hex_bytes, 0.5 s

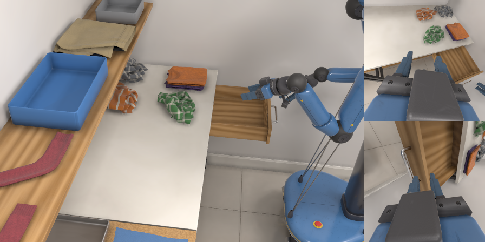R 549 1294 1862, -69 71 10, -71 -70 10, 30. L 291 1019 1501, -71 53 46, 55 0 84, 59. Base. Camera 2083, 1 62 79, 100 -2 0

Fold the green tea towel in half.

7E28D883085A7E88F3AEF8008008008008008005F7800800800
